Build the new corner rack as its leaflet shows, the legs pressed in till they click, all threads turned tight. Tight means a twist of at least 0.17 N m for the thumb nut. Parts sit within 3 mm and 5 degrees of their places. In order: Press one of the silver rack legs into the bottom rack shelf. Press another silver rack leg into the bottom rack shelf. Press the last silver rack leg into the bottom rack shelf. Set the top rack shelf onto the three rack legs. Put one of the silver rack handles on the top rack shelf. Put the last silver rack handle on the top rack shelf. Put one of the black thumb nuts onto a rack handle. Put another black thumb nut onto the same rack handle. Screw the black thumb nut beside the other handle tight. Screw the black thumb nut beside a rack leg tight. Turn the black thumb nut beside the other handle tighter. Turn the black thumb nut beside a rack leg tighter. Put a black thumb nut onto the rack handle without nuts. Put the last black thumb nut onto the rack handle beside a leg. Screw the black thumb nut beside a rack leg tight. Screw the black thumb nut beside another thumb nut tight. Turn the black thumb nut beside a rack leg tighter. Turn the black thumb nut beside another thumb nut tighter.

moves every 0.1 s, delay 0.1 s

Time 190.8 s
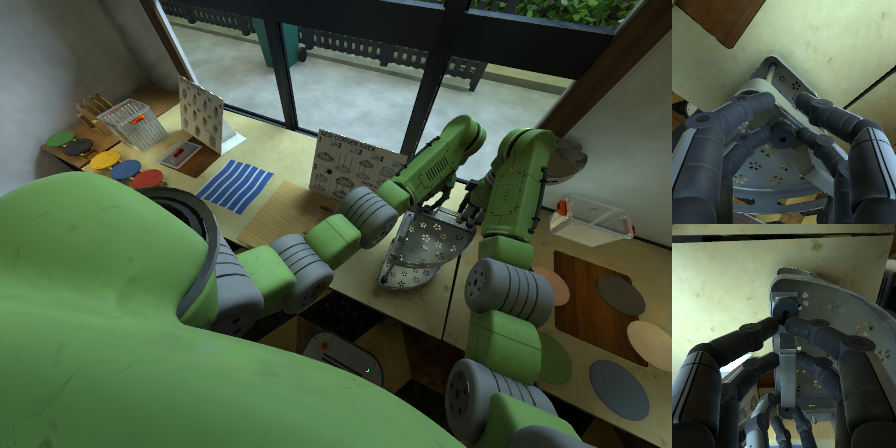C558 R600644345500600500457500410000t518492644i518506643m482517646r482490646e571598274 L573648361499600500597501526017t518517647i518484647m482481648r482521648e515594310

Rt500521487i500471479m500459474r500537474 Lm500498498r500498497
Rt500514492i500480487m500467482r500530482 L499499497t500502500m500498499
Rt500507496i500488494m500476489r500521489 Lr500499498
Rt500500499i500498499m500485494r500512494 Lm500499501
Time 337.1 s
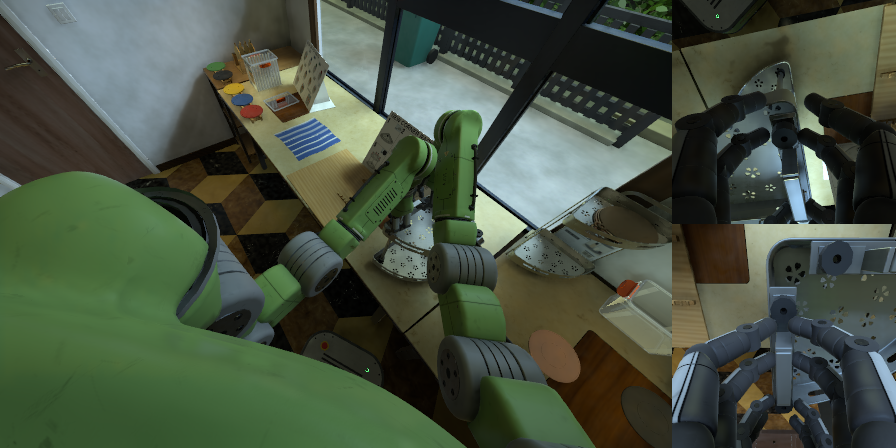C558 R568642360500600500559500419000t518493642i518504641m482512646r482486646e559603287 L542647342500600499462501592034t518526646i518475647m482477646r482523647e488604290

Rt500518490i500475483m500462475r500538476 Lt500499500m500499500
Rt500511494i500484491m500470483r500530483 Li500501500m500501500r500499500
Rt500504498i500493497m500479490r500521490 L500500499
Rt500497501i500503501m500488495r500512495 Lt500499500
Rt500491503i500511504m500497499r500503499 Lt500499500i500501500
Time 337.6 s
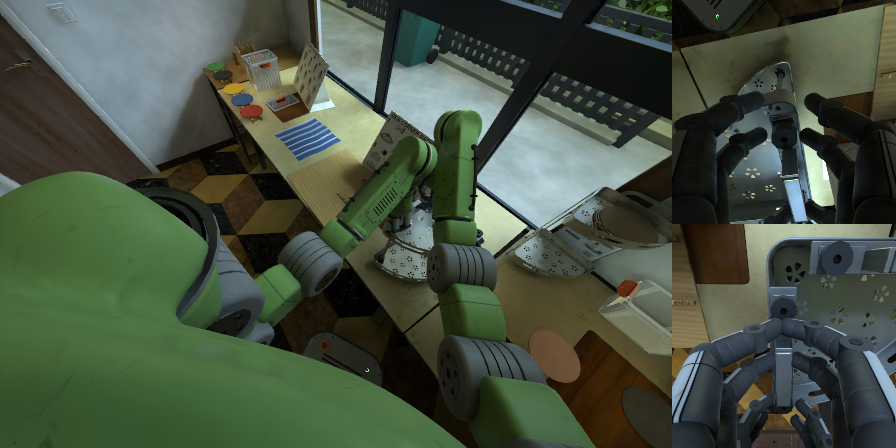C558 R568642360500600500559500419000t518492642i518505641m482512646r482486646e559603287 L542648342500600499462501592033t518525646i518476647m482477647r482523647e488604290

Ri500510504r500504499 Lt500498500i500501500
Rt500498501i500502502m500491497r500510497 Lt500499500
Rt500514493i500481490m500475487r500526487 Li500501500
Rt500526486i500466478m500462475r500539475
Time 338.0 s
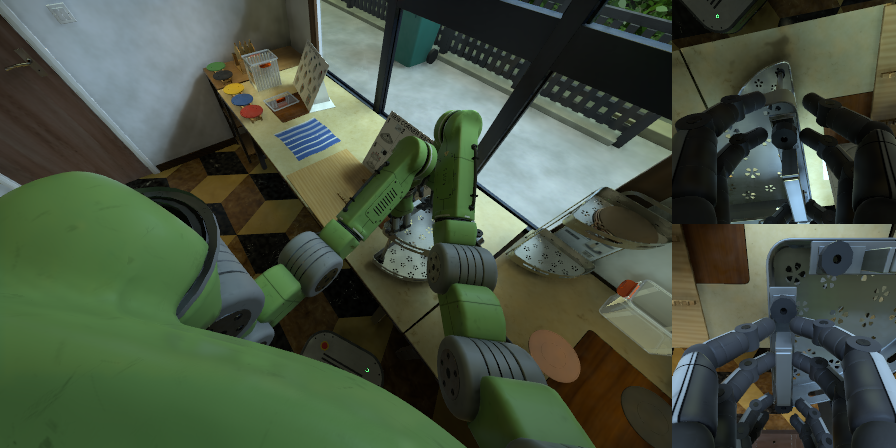C558 R568642360500600500559500419002t518489643i518508643m482513646r482486646e559603287 L542648342500600499462501592031t518523646i518476647m482477647r482523647e488604290

Rt500524487i500468478m500460473r500540473
Rt500516492i500478486m500465478r500536478
Rt500508496i500487493m500473486r500527486
Rt500502499i500495498m500482492r500519492
Rt500495502i500505503m500491497r500509497
Rt500491503i500510504m500497499r500503499
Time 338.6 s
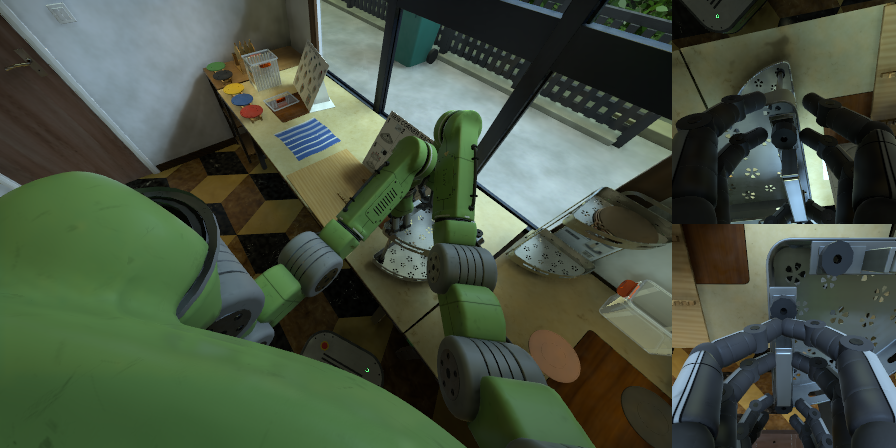C558 R568642360500600500559500419000t518493642i518504641m482512646r482486646e559603287 L542648342500600499462501592030t518523646i518477647m482477647r482523647e488604290

Ri500510504r500504499
Rt500503499i500496498m500486494r500515494
Rt500518491i500476487m500470484r500530484
Rt500527484i500464475m500459472r500541472
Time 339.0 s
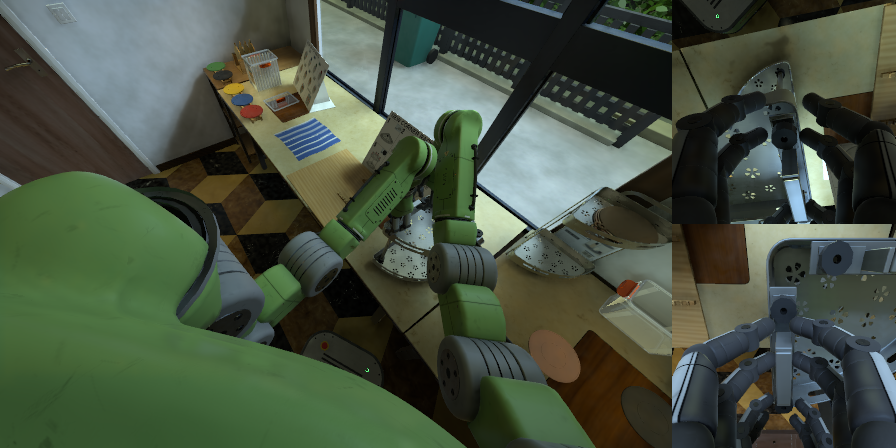C558 R568642360500600500559500419005t518488644i518509643m482513646r482486646e559603287 L542648342500600499462501592030t518523646i518477647m482477647r482523647e488604290

Rt500520488i500473481m500461474r500540474
Rt500512493i500483490m500469482r500532482
Rt500506497i500492496m500477489r500523489
Rt500499500i500501501m500486494r500514494
Rt500492503i500511505m500496499r500504499
Rt500492503m500497499r500504499
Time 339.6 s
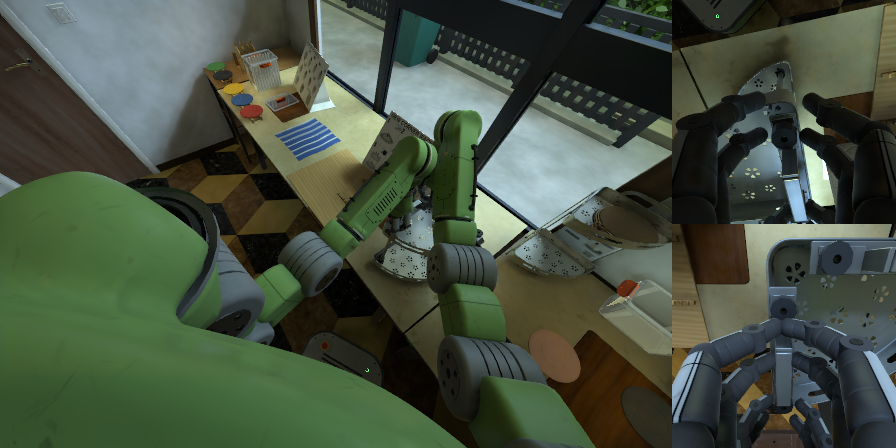C558 R568642360500600500559500419000t518491642i518506642m482513646r482486646e559603287 L542648342500600499462501592030t518523646i518477647m482477647r482523647e488604290

Rt500496502i500506503m500495498r500506498
Rt500512495i500484492m500478489r500523489
Rt500524488i500468480m500464478r500537478
Rt500525486i500466477m500460473r500541473
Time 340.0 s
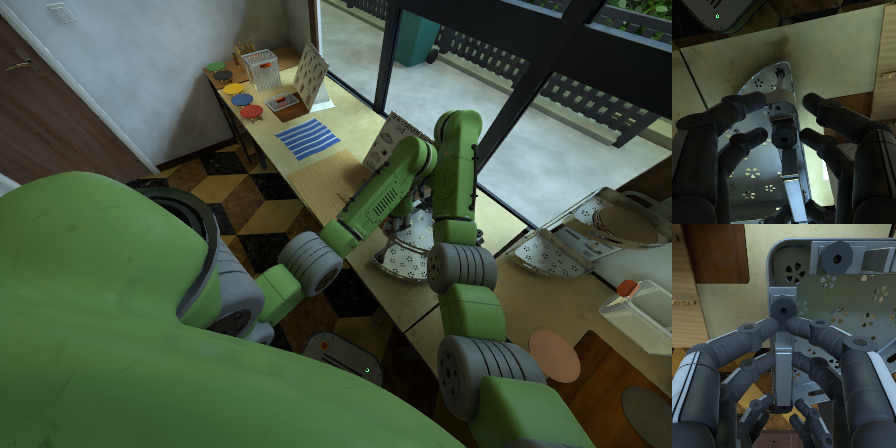C558 R568642360500600500559500419000t518493642i518504641m482512646r482486646e559603287 L542648342500600499462501592030t518523646i518477647m482477647r482523647e488604290

Rt500516491i500478485m500465478r500536478
Rt500509495i500486492m500473485r500527485 L500499497501488500500
Rt500502499i500496498m500482492r500519492 L501499495501470500500
Rt500495502i500505503m500491497r500509497 L503499493500459500500
